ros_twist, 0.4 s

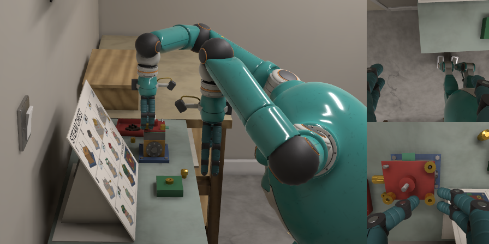R 499 -124 121, -1 1 -100, -15 99 1, 26, tips 0 -21 145, 12 22 146, -12 21 147. L 316 309 220, 0 -1 -100, 0 -100 1, 126, tips 0 75 145, 12 -74 147, -12 -74 147. Camera 350 1574 792, 2 -93 -36, -100 -4 4

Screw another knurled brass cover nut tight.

right_twist: {linear: {x: -0.001, y: 0.004, z: -0.001}, angular: {x: -0.01, y: 0.02, z: 0.79}}
right_gripper: {position: 0.026}
right_thumb: {thumb_x: 0.000, thumb_y: 0.000, thumb_z: 0.000}
right_index: {index_x: 0.000, index_y: 0.000, index_z: 0.000}
right_middle: {middle_x: 0.000, middle_y: 0.000, middle_z: 0.000}
left_twist: {linear: {x: 0.000, y: 0.000, z: 0.000}, angular: {x: 0.00, y: 0.00, z: 0.00}}
left_gripper: {position: 0.126}
left_thumb: {thumb_x: 0.000, thumb_y: 0.000, thumb_z: 0.000}
left_index: {index_x: 0.000, index_y: 0.000, index_z: 0.000}
left_middle: {middle_x: 0.000, middle_y: 0.000, middle_z: 0.000}
